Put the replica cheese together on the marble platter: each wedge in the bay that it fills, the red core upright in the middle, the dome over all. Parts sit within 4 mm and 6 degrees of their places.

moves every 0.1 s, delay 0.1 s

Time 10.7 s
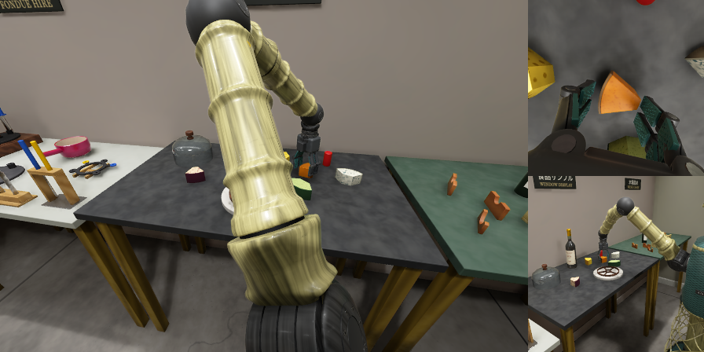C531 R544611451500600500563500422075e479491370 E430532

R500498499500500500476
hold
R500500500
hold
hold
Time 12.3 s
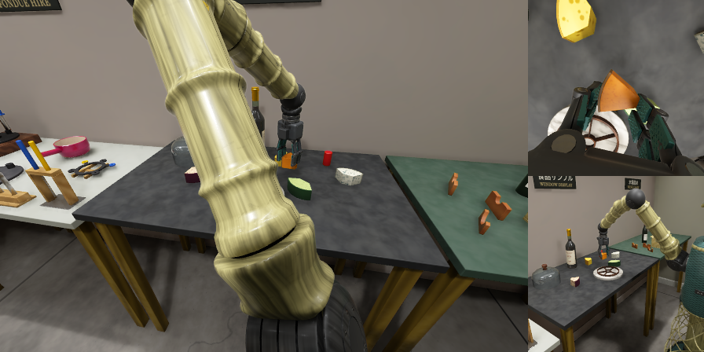C531 R518593435501600501579500438056e461477341 E430532

R446504472499488501500
R447506473499489500500
R448503471499489500500
R451502470500488501500e483496467
R461503475500489501500e488497473
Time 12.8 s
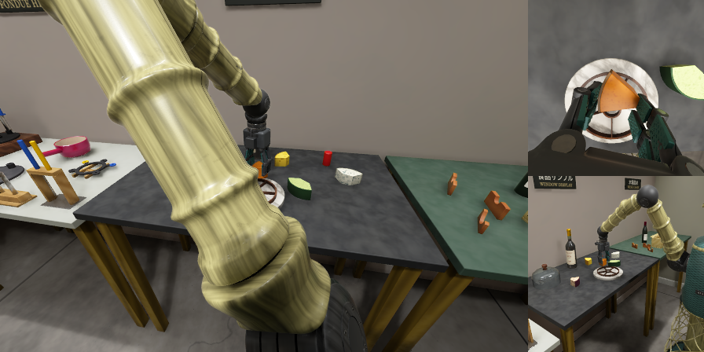C531 R489595420501600500590499457056e449475321 E430532

R470504483500491501500
R480504490499494501500
R488501493499496500500
R494500496
hold
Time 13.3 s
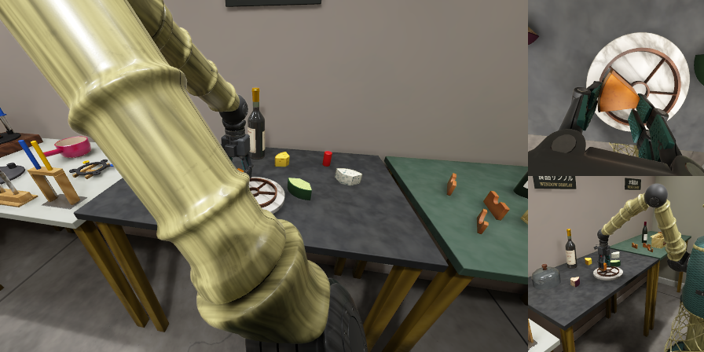C531 R476597412501600500595499469056e447474314 E430532

hold
hold
R499509500
R499517500
R499517501
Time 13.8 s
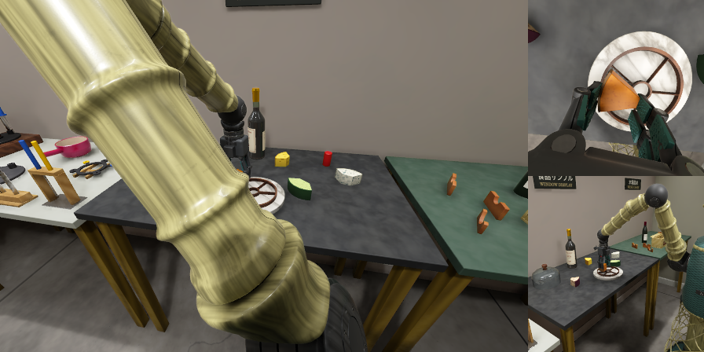C531 R476601412501600500595499469056e447475317 E430532

R500511500501500500500
R500506499
R500503499
R500503500
R500503500
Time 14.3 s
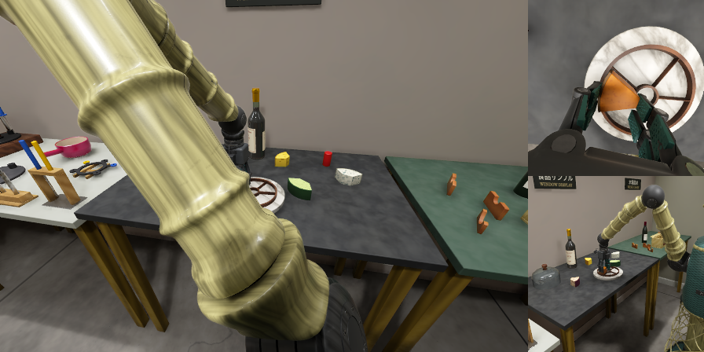C531 R476605413501600501595499469056e447476319 E430532

hold
hold
hold
hold
R500500499500500500513
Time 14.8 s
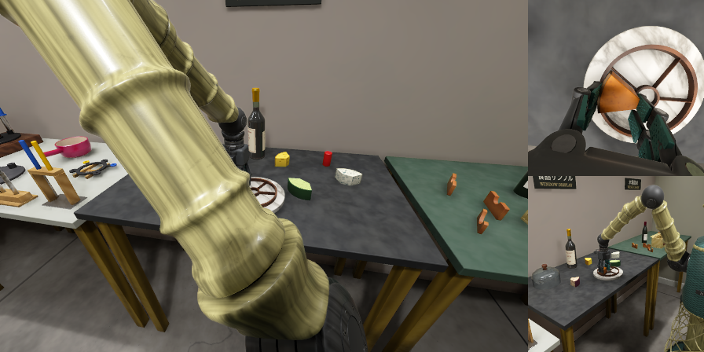C531 R476605413501600501595499469056e447476319 E430532

hold
hold
hold
hold
hold
R500492500e498500496
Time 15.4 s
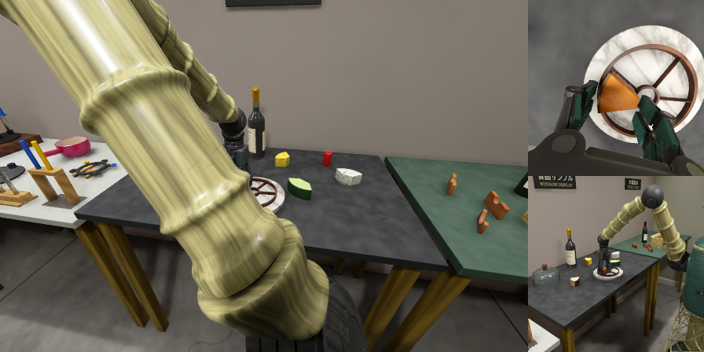C531 R476606412501600501595499469069e447476319 E430532

R499484501500501500520e497499492
R495480503500504500500e494500491
R490481506500508500500e489505492
R482489513500514500500e481513498
R473496520500520500500e474521505
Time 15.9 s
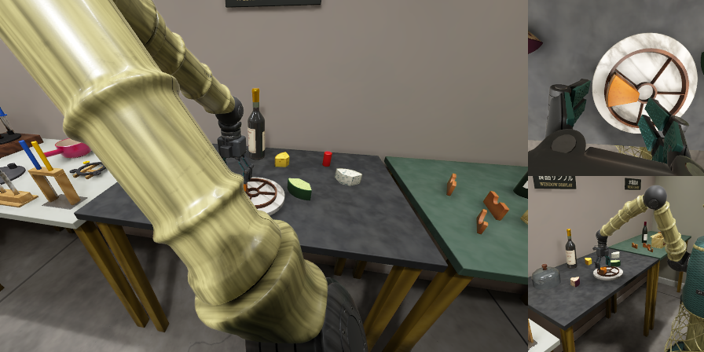C531 R471597416501600501591500458089e441478316 E430532

R465500526500523500500e469528510
R459501531500525500500e467532512
R455501534500526501500e469535515
R453501535500526501500
R454504534501526500500
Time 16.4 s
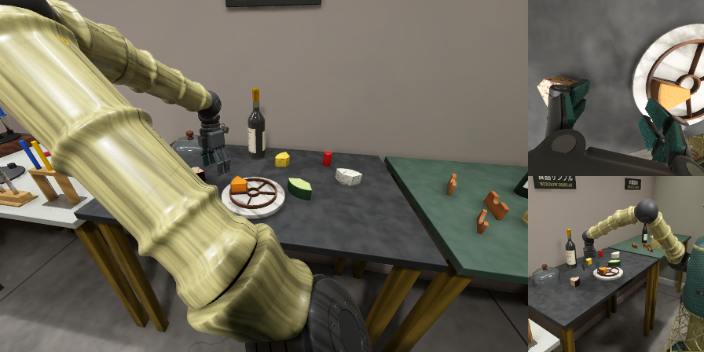C531 R449597432501600500562499421089e424496322 E430532

R458507531501526500500
R465510526501524501500e482531516
R473510521501520501500e486526513
R482508514501514501500e491517509
R490504508501509501500e496509505
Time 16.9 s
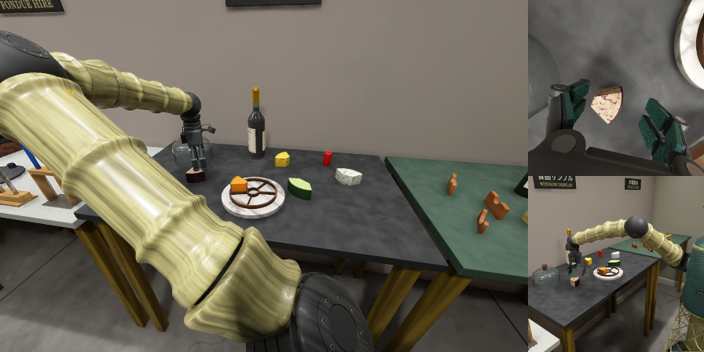C531 R431602445501600500526500403089e415511329 E430532

R496501503e499504502
R499499500
hold
hold
hold
hold
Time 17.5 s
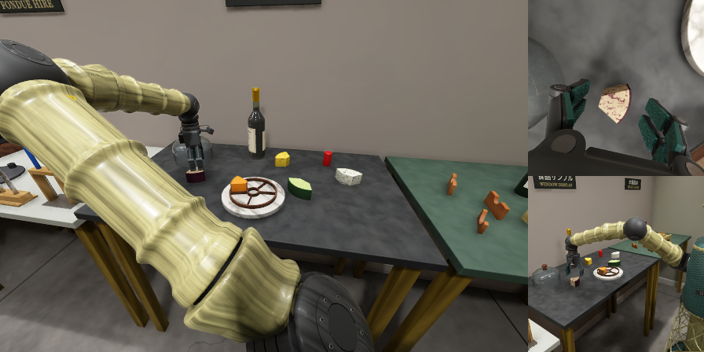C531 R430602446500600501523501403089e415512330 E430532

hold
R500499499
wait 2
R500501499
R500504499
R500509498
R500512498
R499514499
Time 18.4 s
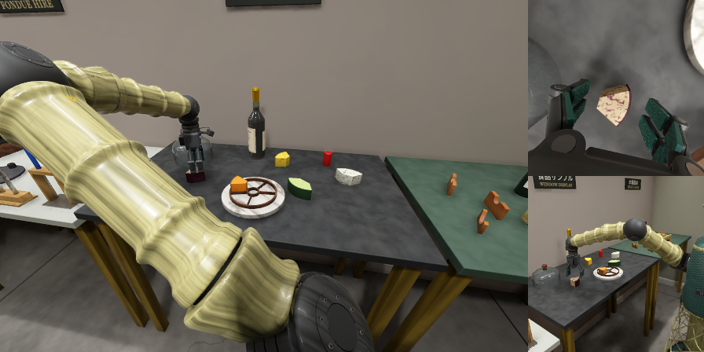C531 R430606445500600501523501403089e414513330 E430532

R500513499500500500486
R500510499
R500506499
hold
hold
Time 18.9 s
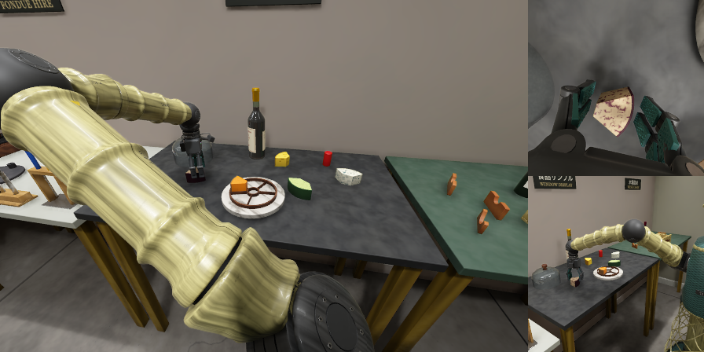C531 R430611445500600501523500403075e414514331 E430532

R500499500500500500476
hold
hold
hold
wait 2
R501492499500499500500e499499497
